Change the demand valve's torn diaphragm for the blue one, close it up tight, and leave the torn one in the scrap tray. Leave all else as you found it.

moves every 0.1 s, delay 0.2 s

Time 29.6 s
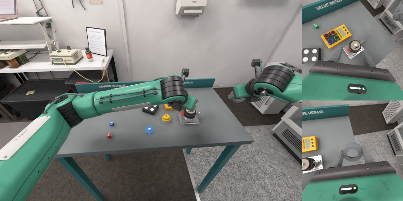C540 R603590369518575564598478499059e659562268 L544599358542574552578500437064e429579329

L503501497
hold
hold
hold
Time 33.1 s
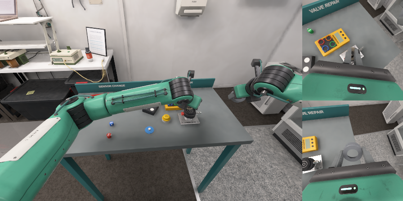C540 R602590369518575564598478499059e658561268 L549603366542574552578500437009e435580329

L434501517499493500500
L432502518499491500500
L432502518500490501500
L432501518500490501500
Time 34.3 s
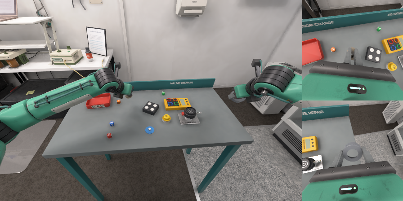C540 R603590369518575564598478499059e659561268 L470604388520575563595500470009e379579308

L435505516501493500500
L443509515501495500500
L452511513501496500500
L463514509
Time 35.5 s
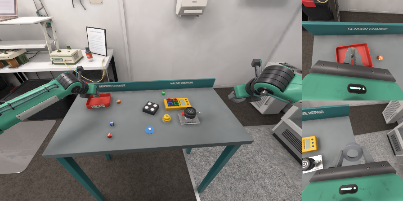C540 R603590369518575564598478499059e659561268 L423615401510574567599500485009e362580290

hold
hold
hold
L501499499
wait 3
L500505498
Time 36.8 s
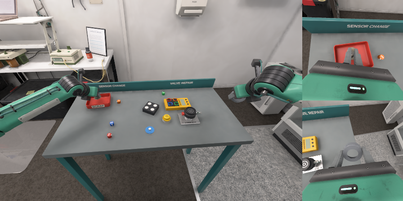C540 R603590369518575564598478499059e659562268 L424619401510574567599500485009e362582289

L500506499
L500504499
L499502499
hold
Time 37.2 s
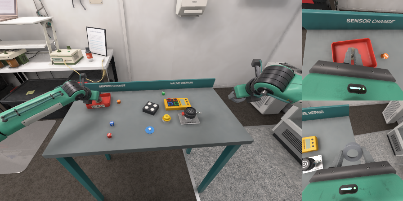C540 R603590369518575564598478499059e659561268 L424624400510574567599500485009e363584289

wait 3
L500499499
L500500499
L500501499
L500502499
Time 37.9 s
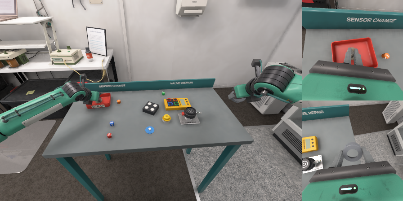C540 R603590369518575564598478499059e659562268 L424624400510574567599500485009e362584289

L500503499
L500499499
hold
hold
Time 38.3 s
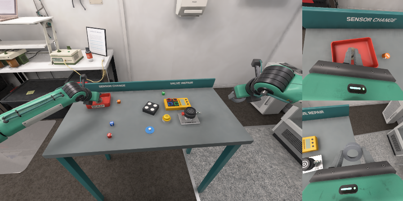C540 R603590369518575564598478499059e659562269 L424625401510573567599500485009e362584289

hold
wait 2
L500499499500500500517
hold
L500498499
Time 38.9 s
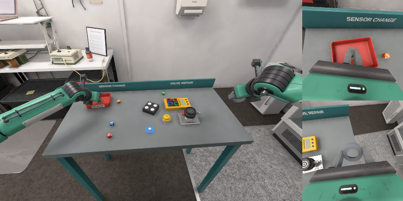C540 R603590369518575564598478499059e659562268 L424625400510574567599500485009e363584289

hold
hold
hold
L499491499
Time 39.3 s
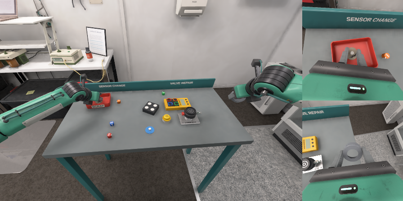C540 R603590369518575564598478499059e659562268 L424625400510574567599500485026e363584289

L500483498
L504475495
L510474490500501500500
L520477482500503500500
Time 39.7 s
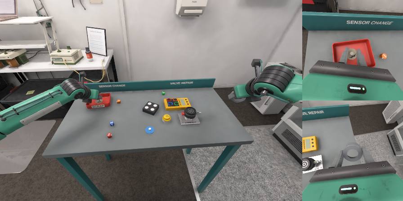C540 R603590369518575564598478499059e659561268 L424620400510574567599500485026e362583289

L531485474499506500518
L541491465499509500500
L548493460499511500500
L551495457499513500500
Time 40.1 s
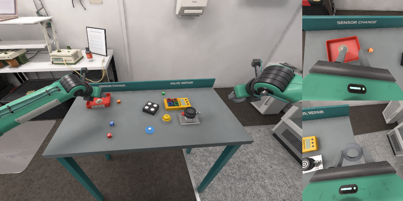C540 R603590369518575564598478499059e659562268 L432613394513574566598500481040e362580289

L552495457499515500500
L552495456500515500500
L552495456500515500500
L552497456500515500500
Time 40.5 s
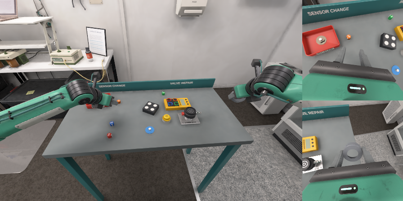C540 R603590369518575564598478499059e659562268 L455610375526575561592500461044e363581291

L551499457500514500500
L550504458501512500500
L548508460501510499500
L542512465500506499500
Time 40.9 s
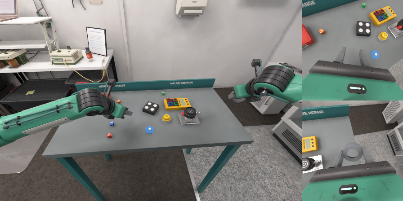C540 R603590369518575564598478499059e659562268 L477609357537574555583500444044e368583296

L536515471500503499500
L529518483500502500500
L523519494
L515516502
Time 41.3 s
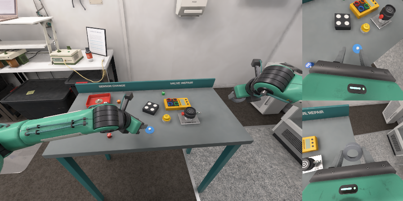C540 R603590369518575564598478499059e659562268 L494615343543574553578500437044e378589304

L508512505
L503507504
L501503502
hold
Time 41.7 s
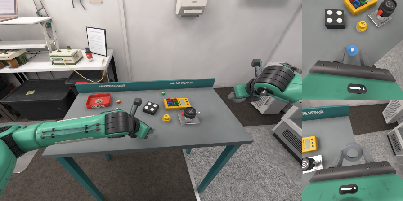C540 R603590369518575564598478499059e659562268 L500621344542574552577500437044e385594307

hold
L499500499
hold
hold
hold
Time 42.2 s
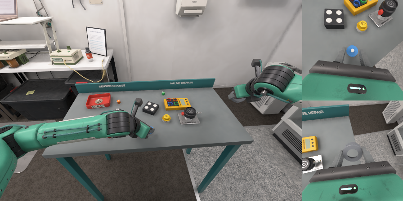C540 R603590369518575564598478499059e659562268 L501622345543574552577500437044e385595307

hold
L498499499
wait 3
L503504502500500500482
L506508504
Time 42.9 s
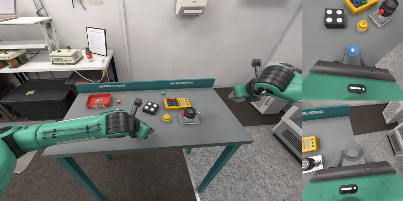C540 R603590369518575564598478499059e659562268 L500622345543574552577500437044e385595307

L506509504
L504506503
hold
L499500500
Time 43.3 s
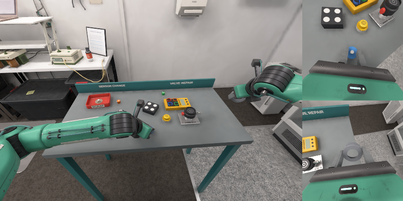C540 R603590369518575564598478499059e659562268 L502625346543574552577500437026e387596308

hold
L499499499500500500481
hold
hold
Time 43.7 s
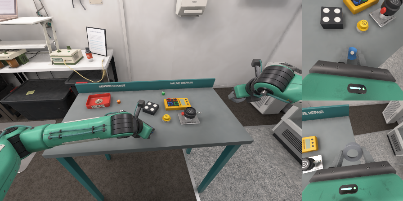C540 R603590369518575564598478499059e659562268 L503626347543574552577500437023e388597308

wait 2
L499499499500500500497
L499499499500500500497
L499499500500500500497
L500499500500500499497
L500499499
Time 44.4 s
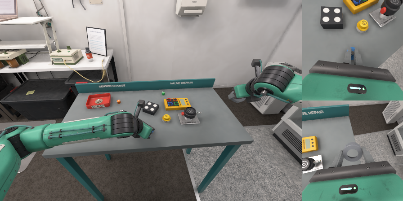C540 R603590369518575564598478499059e659562268 L503626347542574552577500437009e388596308

hold
L499496499
L499489499
L500481499
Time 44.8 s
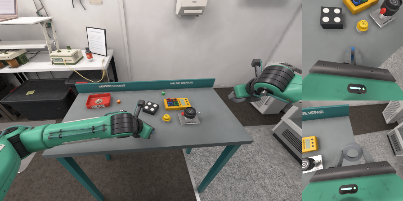C540 R603590369518575564598478499059e659562268 L503626347543574552577499437009e388597308

L503473500
L511471503
L521473507
L532479511
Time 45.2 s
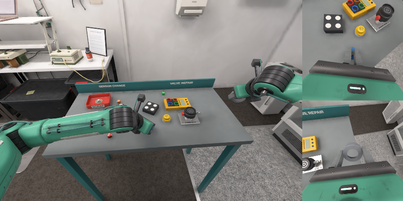C540 R603590369518575564598478499059e659562268 L504617347543574552577499437009e388593310

L541484514
L547487516
L549488516
L548488516e551495516
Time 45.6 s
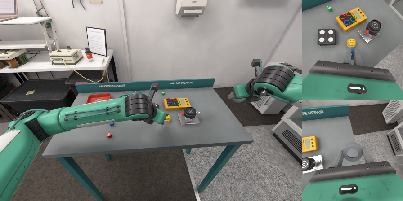C540 R603590369518575564598478499059e659562268 L518609353543574552577500437009e401588319

L548487516
L545488515
L540490514
L532495512
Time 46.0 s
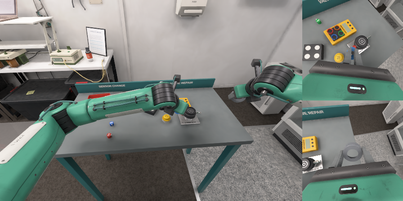C540 R603590369518575564598478499059e659562268 L539605360543574552577500437009e422585326

L524502508
L515507505
L506509502
L501508500
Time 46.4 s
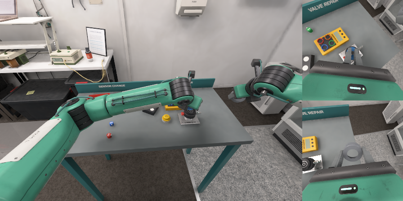C540 R602590369518575564598478499059e659561268 L552604365543574552577500437009e437582328

L499506499
hold
hold
hold
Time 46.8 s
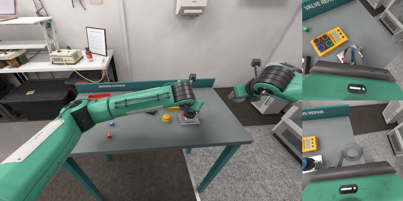C540 R602590369518575564598478499059e659561268 L553608365543574552577500437009e438584328

L498500500
L498501500
L498502499
L499502499
L499503499
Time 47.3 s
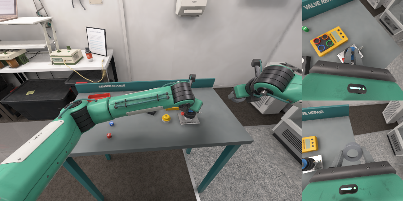C540 R603590369518575564598478499059e659561268 L553608365543574552577500437009e438584328

L499503499
L499503499
L499503499
L499503499
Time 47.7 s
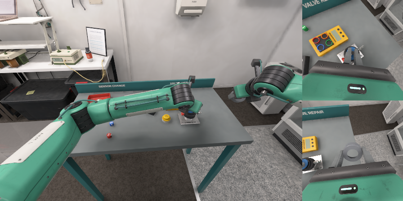C540 R603590369518575564598478499059e659561268 L553610365543574552577500437009e438585328

hold
L499499499
hold
hold
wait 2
